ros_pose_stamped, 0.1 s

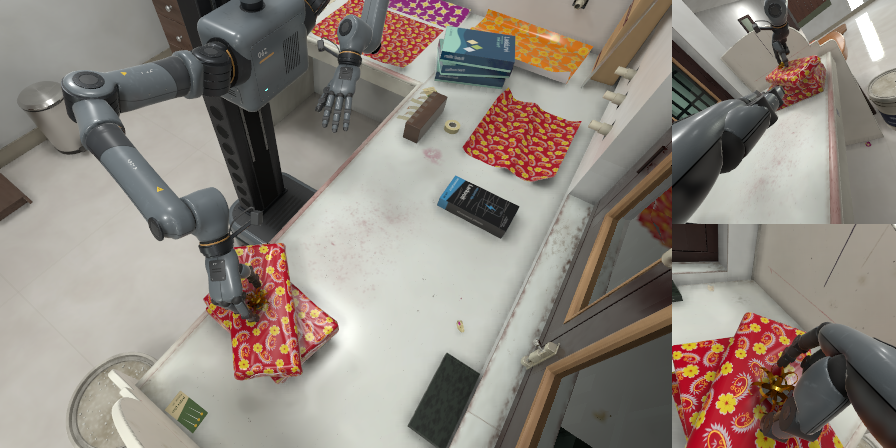R 521 -576 1005, 25 18 -95, 53 -85 -2, 37, tips 17 10 124, 27 84 125, 6 44 71, -13 40 64. L 356 -39 1037, 9 -23 -97, -42 87 -25, 28, tips 58 -103 74, 33 -143 96, 6 -153 101, -22 -144 97. Camera 837 -724 1759, -32 45 -84, 81 58 0
right_pose: {position: {x: 0.5210, y: -0.5759, z: 1.0048}, orientation: {x: -0.950, y: -0.270, z: -0.148, w: 0.054}}
right_gripper: {position: 0.0372}
right_thumb: {thumb_x: 0.0167, thumb_y: 0.0103, thumb_z: 0.1237}
right_index: {index_x: 0.0269, index_y: 0.0839, index_z: 0.1254}
right_middle: {middle_x: 0.0056, middle_y: 0.0441, middle_z: 0.0713}
right_ring: {ring_x: -0.0132, ring_y: 0.0403, ring_z: 0.0636}
left_pose: {position: {x: 0.3560, y: -0.0394, z: 1.0374}, orientation: {x: -0.219, y: 0.968, z: -0.123, w: 0.019}}
left_gripper: {position: 0.0281}
left_thumb: {thumb_x: 0.0579, thumb_y: -0.1031, thumb_z: 0.0738}
left_index: {index_x: 0.0333, index_y: -0.1425, index_z: 0.0964}
left_middle: {middle_x: 0.0056, middle_y: -0.1530, middle_z: 0.1013}
left_ring: {ring_x: -0.0219, ring_y: -0.1443, ring_z: 0.0972}

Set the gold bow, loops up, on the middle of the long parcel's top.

right_pose: {position: {x: 0.5211, y: -0.5760, z: 1.0006}, orientation: {x: -0.950, y: -0.270, z: -0.148, w: 0.054}}
right_gripper: {position: 0.0352}
right_thumb: {thumb_x: 0.0169, thumb_y: 0.0120, thumb_z: 0.1237}
right_index: {index_x: 0.0270, index_y: 0.0824, index_z: 0.1254}
right_middle: {middle_x: 0.0056, middle_y: 0.0441, middle_z: 0.0715}
right_ring: {ring_x: -0.0131, ring_y: 0.0403, ring_z: 0.0640}
left_pose: {position: {x: 0.3561, y: -0.0394, z: 1.0373}, orientation: {x: -0.219, y: 0.968, z: -0.123, w: 0.019}}
left_gripper: {position: 0.0285}
left_thumb: {thumb_x: 0.0579, thumb_y: -0.1030, thumb_z: 0.0739}
left_index: {index_x: 0.0336, index_y: -0.1422, index_z: 0.0967}
left_middle: {middle_x: 0.0056, middle_y: -0.1529, middle_z: 0.1013}
left_ring: {ring_x: -0.0222, ring_y: -0.1442, ring_z: 0.0973}
